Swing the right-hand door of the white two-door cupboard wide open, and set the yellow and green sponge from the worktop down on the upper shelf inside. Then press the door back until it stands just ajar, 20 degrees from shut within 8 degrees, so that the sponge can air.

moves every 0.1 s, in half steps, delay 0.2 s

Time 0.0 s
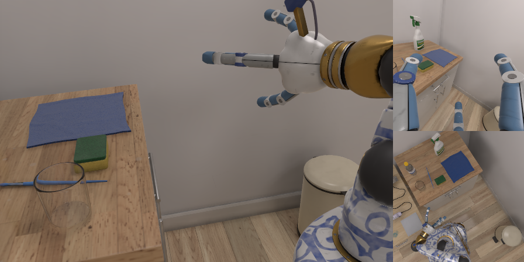C530 R519553394438518576578526557142t500418647i571541647m429541647e606527411

hold
R500506506494504502500t500506500i495497500m505497500
R499516515486512503500t500512500i490494500m510494500
R496528525478522503500t500511500i490494500m510494500
R495536534470530504500t500509499i491495499m509495499
R494542544465538502500t500506500i491495500m509495500
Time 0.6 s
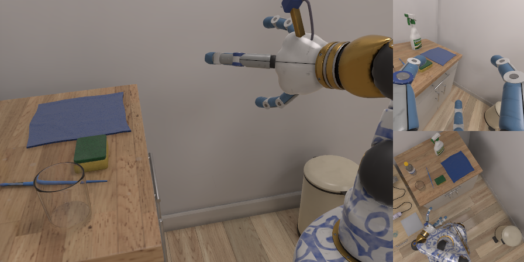C530 R519556398444524579582532548126t500429647i561535647m439535647e606527409

R494546551461542497500t500505500i490495500m510495500
R492546549458544494500t500506500i490494500m510494500
R492546549458544494500t500507500i490494500m510494500
R489546546456542496500t500508500i496498500m504498500
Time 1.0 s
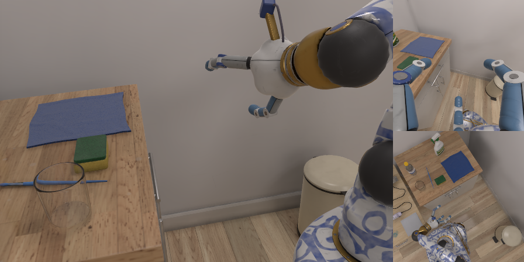C530 R518568409473551581592539506101t500438647i549528647m451528647e603524403

R488546544457542498500t500508500i496498500m504498500
R487546541458544502500t500508500i497498500m503498500
R487546536460544507500t500497500i499499500m501499500
R486548534464546512500t500506499i487492498m513492498
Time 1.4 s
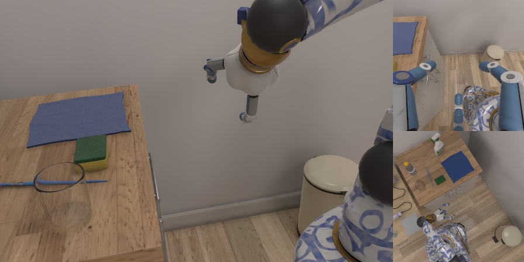C530 R516578417495572569589535470088t500447647i544526647m456526647e596521398

R488548532467548514500t500501500i499499500m501499500
R488548527469550513500t500504500
R490548527471550514500t500502500
R488548525474552515500
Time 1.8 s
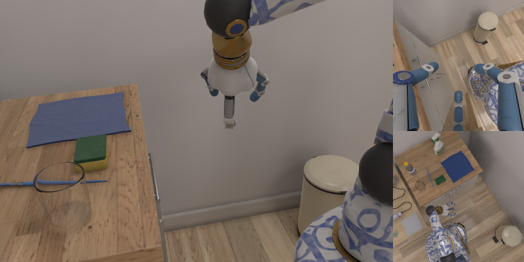C530 R514590423511589544564528429081t500449647i541523647m459523647e588519393

R490548525475552513500
R490548525475554513500
R490546525477556512500
R491544522479556512500
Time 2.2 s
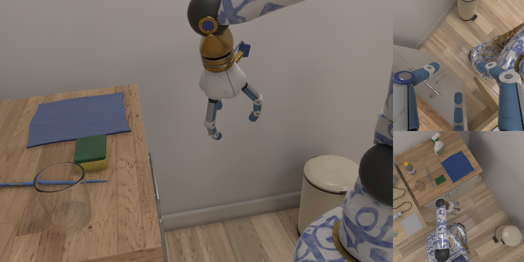C530 R511601428515596522529517406082t500451646i542524647m458524647e577518387

R491546522481556511500
R491548524480556509500
R491546524479556507500
R489546523479556507500
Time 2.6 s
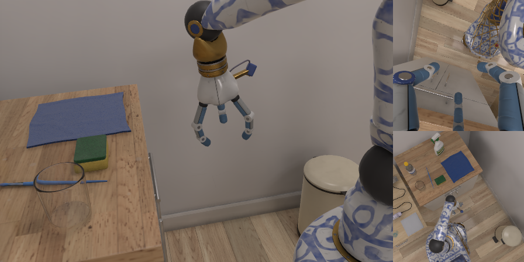C530 R509611432514599500487502401082t500451646i542524647m458524647e561520383

R489546523479556507500e427526510
R491548522479556507500e431528520
R491546522479556505500e440530529
R491546522479556505500e445532538
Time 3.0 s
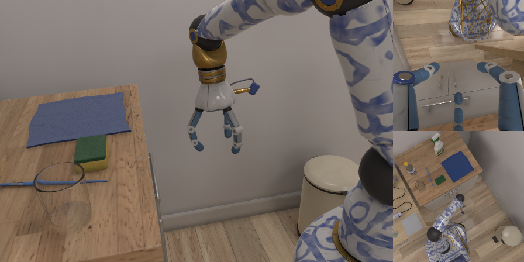C530 R507621436506598481448486415082t500451646i542524647m458524647e545526385

R489548523476556504500e449534543
R489546523476556504500e455534547
R489548523476556504500e460536550
R489548523476554504500e465538552
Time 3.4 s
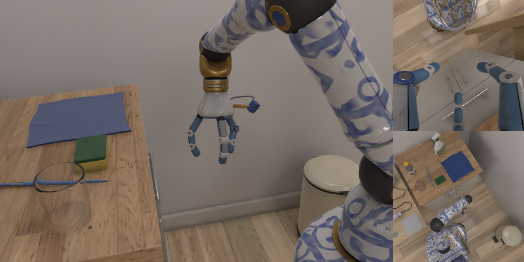C530 R504631441492593464419473447082t500451646i542524647m458524647e534533394

R489550523474556505500
R487550524472554505500
R486552522472554505500
R484552522470554506500
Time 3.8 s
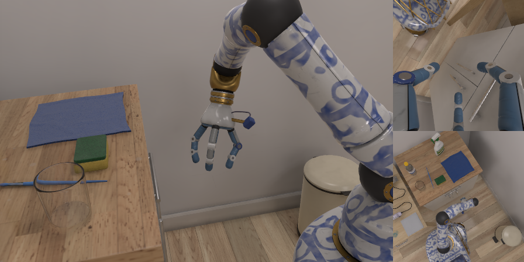C530 R501640445476586455408465483082t500451646i542524647m458524647e527542406

R484552520471554508500
R482554521471554508500e489548555
R480556522471554508500e490550552
R478556522471554508500e494550551
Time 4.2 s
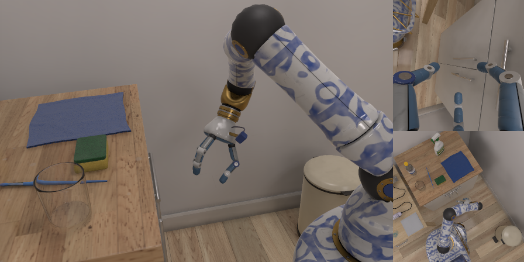C530 R496653450451572452413463533082t500451646i542524647m458524647e524551419

R477554520471552508500
R474556517471552508500
R474558515469554509500
R473558514469552509500
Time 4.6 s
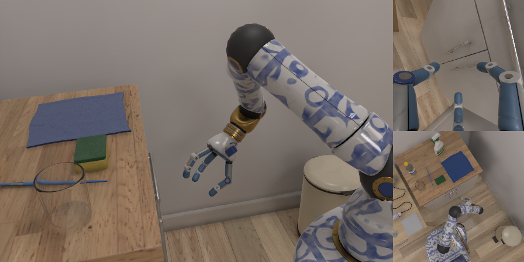C530 R490664455430560460435471570082t500451646i542524647m458524647e524562430

R470556510468552507500
R470552506468548505500
R475544502472542503500
R478536499475534502500
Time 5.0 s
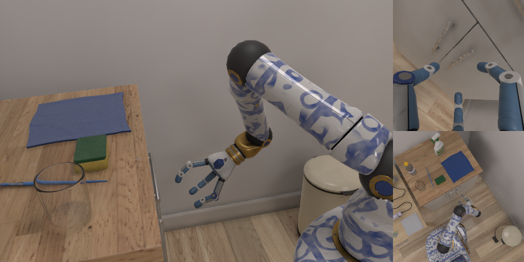C530 R485674458417550473462486592082t500451646i542524647m458524647e524572437

R482526496481524500500
R488516496487514500500e494514500
Re492506494
R497500499
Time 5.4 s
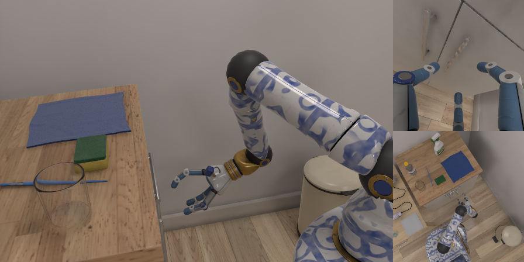C530 R481680458413546482480500598082t500451646i542524647m458524647e524577439

hold
Rt500501500i499500500m501500500
R484504491501500496500t500506500i495497500m505497500
R459514480502500489500t500512500i490494500m510494500
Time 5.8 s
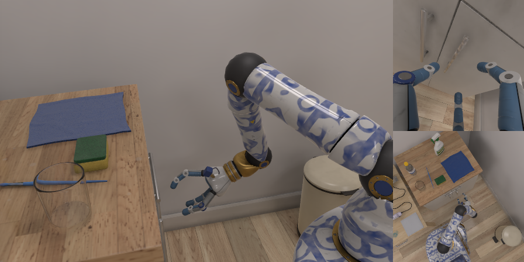C530 R481680458413546483481500598082t500451646i542524647m458524647e523578439

R438522473504498486500t500512500i489494500m511494500
R429524472504498486500t500512500i489494500m511494500
R435520476502500489500t500512500i489494500m511494500
R443516482502500493500t500512500i489494500m511494500
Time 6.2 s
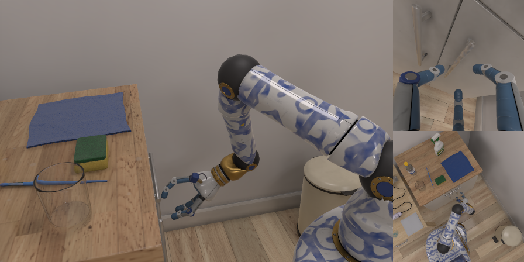C530 R470685454417553482479500598056t500465646i531518647m469518647e517577432

R460510488t500512500i489494500m511494500
Rt500512500i489493500m511493500
Rt500507500i494496499m506496499
Rt500509496i488493494m512493494
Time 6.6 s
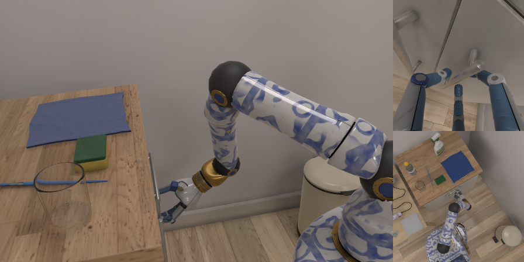C530 R461687451419556483479500598026t500480647i519511647m481511647e514578428

Rt500502500i497499500m503499500
Rt500504499i494497498m506497498
Rt500513494i486492492m514491491
R510500505t500522487i475486480m525485480
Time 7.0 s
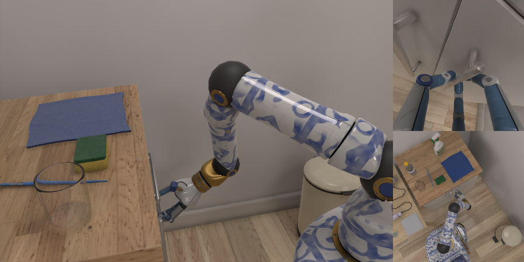C530 R461687451419556483479500598012t500485646i511507645m488507645e514578428

R525500510i480488483
R543500519i483491487m520487485
R555498525t500516490i483492488m518488486
R567498536500498500500t500516491i484493489m517489487
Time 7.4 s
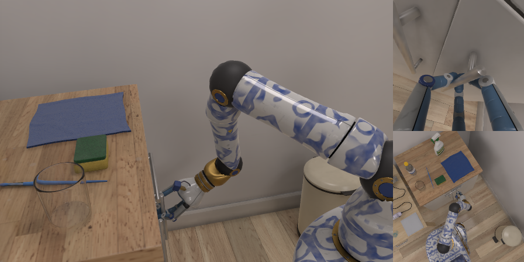C530 R467688453419556483480500598000t500490643i504500640m495504642e516578430

R577498545t500515492i485494490m516490488
R579500551500498500500t500514492i486494491m515491489
R577500556500496500500t500493503i507506506m494503505
R569500559t500499500i500502502m500499500
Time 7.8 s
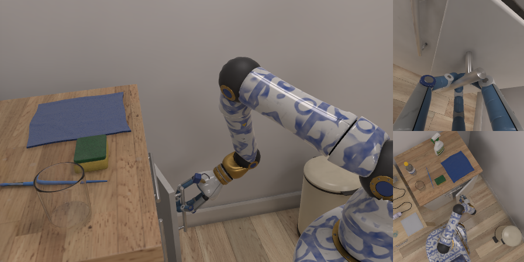C530 R483687463419556482479499598000t500492643i505501641m495504642e522579438

R567500564t500495502i506505504m494502503e531522536
R562500569499498498500t500503499i498499499m503497498
R557500573t500507497i492496495m508493495
R546500567t500510496i489494493m511492493
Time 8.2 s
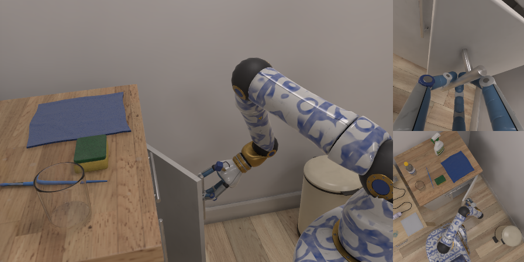C530 R495687475420556481477500597005t500488645i508505644m492507645e529584446

R536498555t500507496i492496495m509493494
R521498535500500500500t500504498i495497498m506493496
R510498516t500503499i497499499m504494497
Rt500502500i498499500m503494498
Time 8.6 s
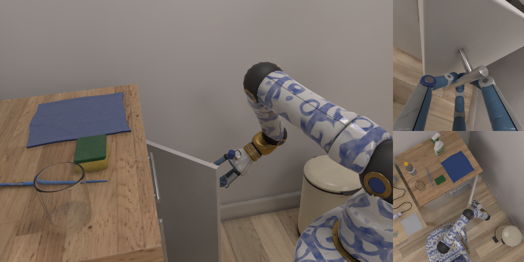C530 R503688487420556480476501597000t500491644i506503643m494507644e536589452

Rt500501500i499500500m502495498
Ri500500501m501496499
Rt500498501i503502501m498497500
R502498499t500487501i512508502m488503501
R504498499t500479501i521513502m479509501
R504498501t500477501i522513502m477509501
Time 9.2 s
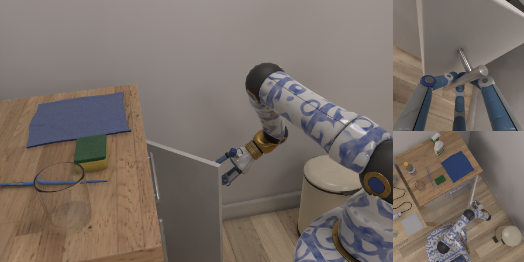C530 R503687488420556480476500597005t500489646i508504645m493508645e536589452

R513488506501502497500m480508500
R528470514503504490500m491504500
R531442523502506482500m498501500
R523418530503508473500e479426463
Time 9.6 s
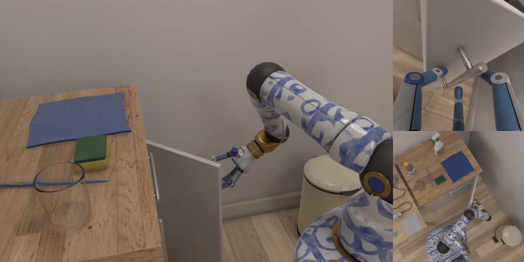C530 R505686489420558481477500597055t500465647i530517647m469518646e537586452

R507400527504510469500e468414443
R489392517506512468500e464408428
R470394493506512468500e461408412
R453406463505510471500e458414396
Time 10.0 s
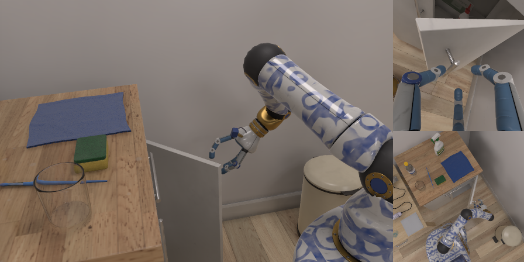C530 R509666495434574489485501599057t500464647i532518647m469518646e531568441

R442430436504508475500e459426387
R436452419505506479500e466440385
R433472409505504483500e473454391
R432490407502500489500
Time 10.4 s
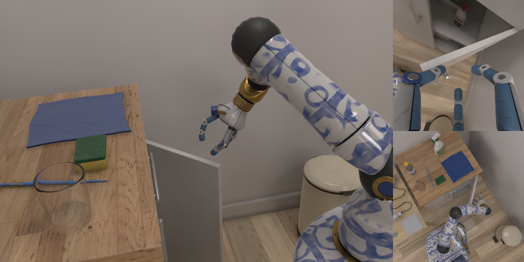C530 R499651483448585497491499600057t500464647i532518647m469518646e523552418

R431514412502498495500
R433536422504498499500
R444562437503496503500
R461584454503496508500e465542497
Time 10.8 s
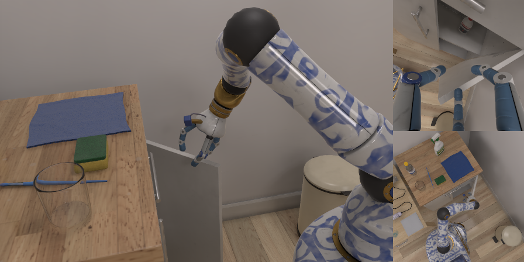C530 R486652467452588499491497600057t500464647i532518647m469518646e519548402

R484586478501496508500e465552516
R504578499503496508500
R521556518
R534528531501500504500
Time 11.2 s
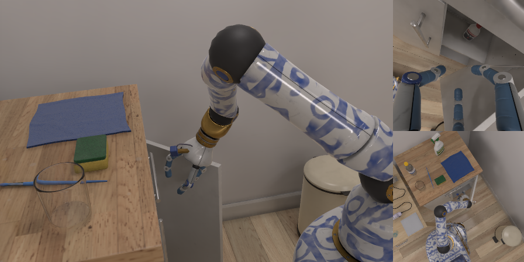C530 R480670459448586499488495599057t500464647i532518647m469518646e513557404

R544508542
R556502557499502503500
R560500570
R564500581498504501500
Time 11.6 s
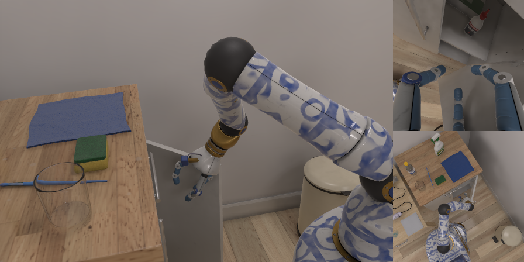C530 R487674466447585499488494599056t500464647i532518647m469517646e514561413

R560498589e522528564
R554498594500504500500m499501501e522536564
R544500597500504500500
R537500600500504500500m500501500
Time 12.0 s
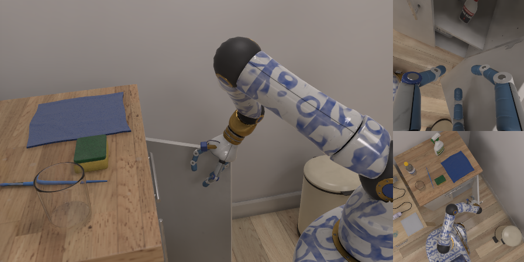C530 R500674484446584499491495599056t500464647i532518647m469517646e519567428

R529500602500504500500
R521500603501504502500
R515500598501506502500e536554555
R507498588
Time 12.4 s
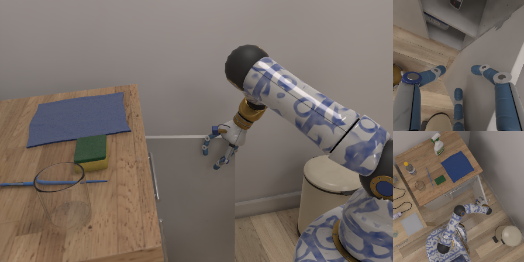C530 R507674508446584500493496600057t500464647i532518647m469518647e527577442

R502498573503504501500
R501500557503504501500
R497500535
hold
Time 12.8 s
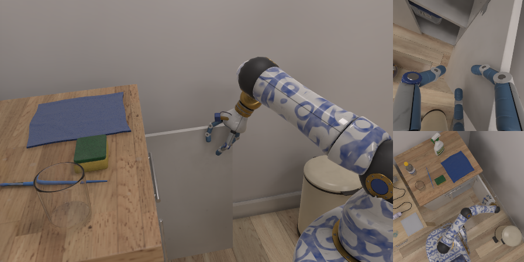C530 R508674524446584501496496600057t500464647i532518647m469518647e534586450

R499498503
hold
hold
hold
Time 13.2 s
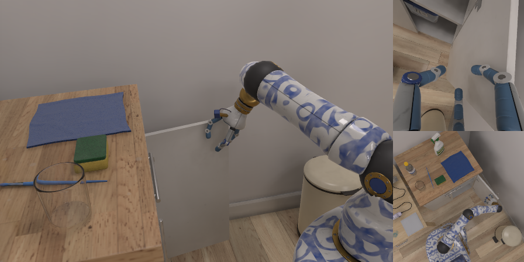C530 R508674526446584502497496600057t500464647i532518647m469518647e535587451

R497478480496504495500t500495500i504502500m495502500
R496452459490508489500t500489500i509505500m490505500
R487430445487510486500t500485500i513508500m486507500
R476418443487512486500t500483500i515509500m485509500e458436439
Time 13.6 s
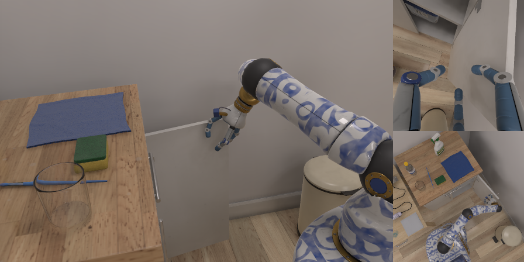C530 R508669521449586501500499600066t500459647i535520647m465520647e532582447

R467410442488514485500t500486500i513508500m487508500e457438432
R463410441489514487500e466440431
R459408442490514489500e473444433
R458408445492514488500i502501499e476450432
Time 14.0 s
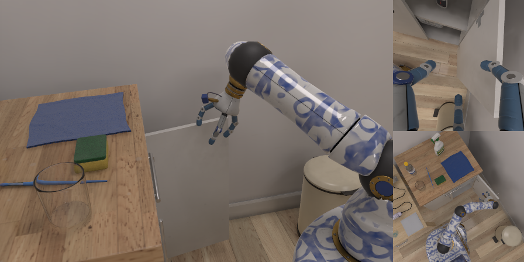C530 R501649508458591498511507599103t500440647i551530647m449530647e523568434

R456408445494514487500
R455410444496514489500
R455412444497516491500
R454414440499516492500
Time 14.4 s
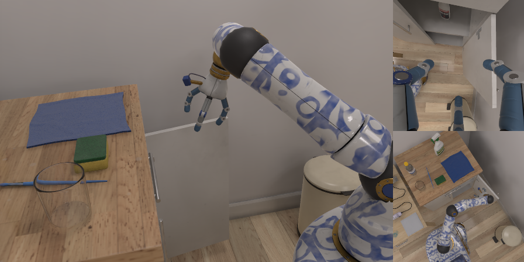C530 R493632498465594499521509597105t500440647i552530646m448530647e519557419

R453418438501516491500e489470425
R452418434501516491500e488476424
R449424433504516492500
R449428431504516494500
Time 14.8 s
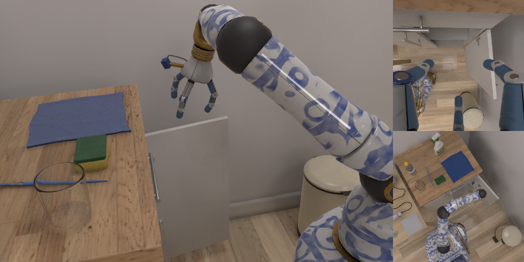C530 R484615485471596504533506594105t500440647i552530646m448530647e517550403

R447432425506518494500
R447436425507518495500
R443442422509518495500e494502428
R440448419511518494500e490512427
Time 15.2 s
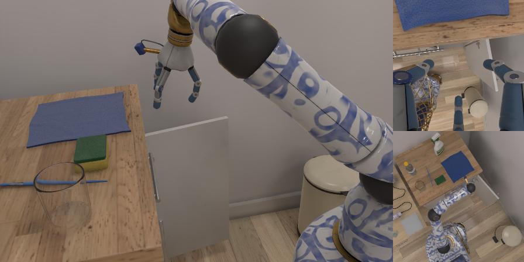C530 R473600470476596512545500589105t500440647i552530646m448530647e517546387

R437458416511518496500e490516429
R438464413512518498500e491518431
R437472410514520497500
R437480410515520499500
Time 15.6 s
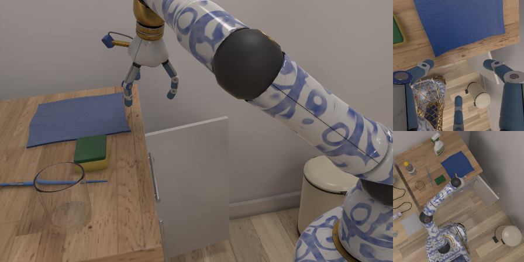C530 R461590452481595524557491582105t500440647i552530646m448530647e515549371

R436490408517518500500
R438496405517518500500
R438506405519518500500
R441512410520516502500e486554454
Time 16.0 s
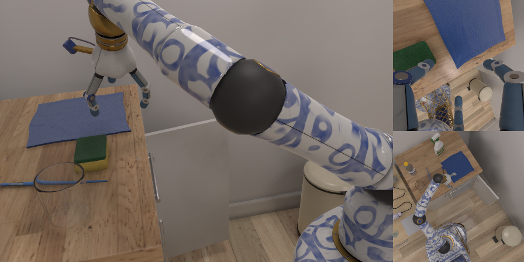C530 R446587430487591540569480569105t500440647i552530646m448530647e513556358

R455516425516512503500e489548462
R468514445511510502500
R484506472507506502500
R494502489
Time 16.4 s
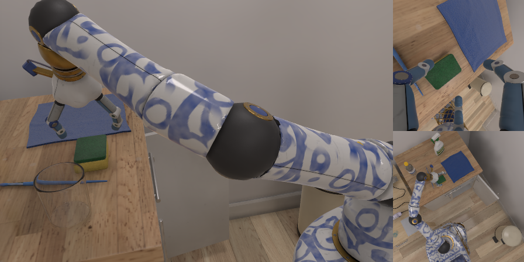C530 R437590416490586551576474560105t500440647i552530646m448530647e511566350

hold
hold
R499520515
R498540526
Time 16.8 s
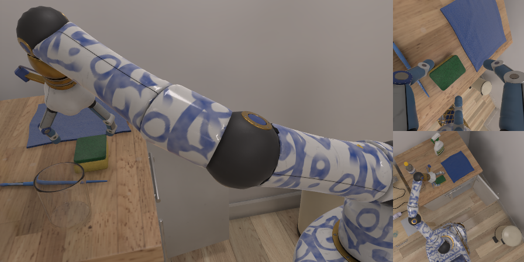C530 R437590416489585551576474560105t500440647i552530646m448530647e511566350

R497554527500502500500
R499554515
R501552508
R501542502
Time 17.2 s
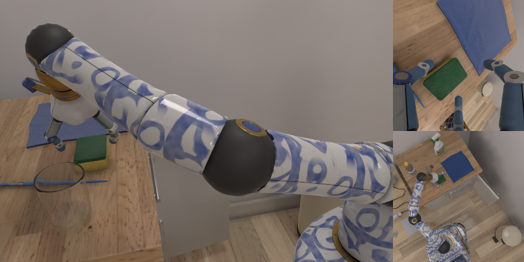C530 R437602421490585551576474559105t500440647i552530646m448530647e509570349

R500524500
hold
hold
hold
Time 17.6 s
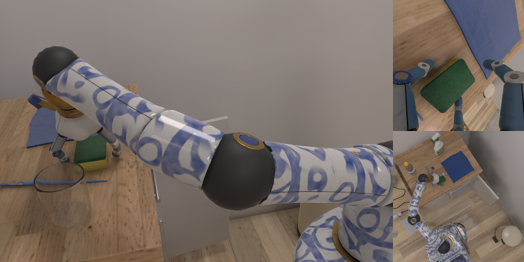C530 R437606421490585551576474559105t500440647i552530646m448530647e509572347

hold
Rt500504500i497498501m502499500
Rt500509500i492495501m507496500
Rt500512500i489494500m510494500
Ri491495500m510494500
Ri490494500m510494500
Rt500503500i490494500m510494500
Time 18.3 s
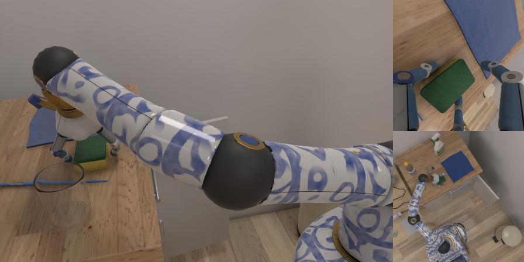C530 R437606421490585551576474559086t500450647i544526647m455526647e509572347

Rt500506500i490494500m510494500
Rt500511500i495497500m505497500
Rt500512500i496498500m505497500
Rt500502499i496498499m504497499
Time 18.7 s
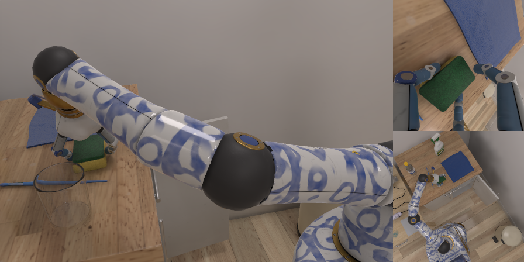C530 R437606421490585551576474559065t500456647i533519647m466521647e509572347

Rt500505498i490494497m511492497
Rt500509497i486492496m515489496
R501496502m514490496
R503472501t500509498i492496498e500494506
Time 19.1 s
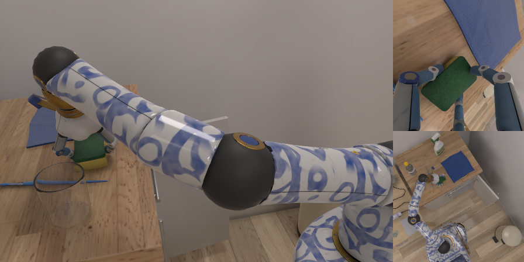C530 R437606421490585551576474559051t500461646i524514645m472518646e509572347

R507444502t500508499i495497499m509493497e504480511
R520430504t500506499i498499500m506495498e510468509
R530434507t500504500i501500501m504496499e515464506
R523458505t500503500i501501501m502496500e511478501
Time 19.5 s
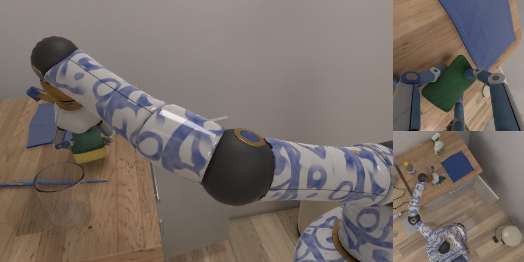C530 R438599421490585551576474559042t500464646i519511644m476516645e510569348

R511484502t500502500i502501501m502497500
Rm502497500
R500500500m502496499
R499498504500498500500t500503500i502501501m502496499
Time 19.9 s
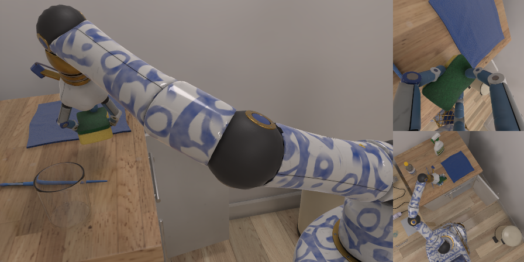C530 R441591422490585551576474559046t500463647i521512645m474518647e512566348

R507498527498488501500t500502500m502496499
R516496554494478500500m502496499
R522492571494470500500i501501500
R527492577494464502500m502496499
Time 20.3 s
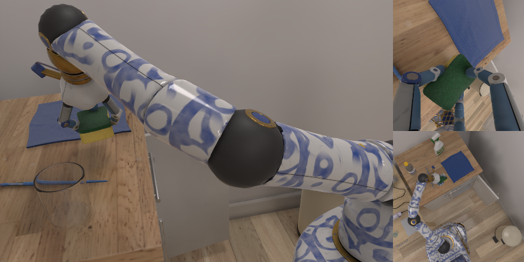C530 R442591425487586549573475564049t500462647i522513646m473518647e512563350

R531496576495464504500e516456535
R532498576495464504500e517456543
R532500574496464506500e519454548
R534502573498464507500
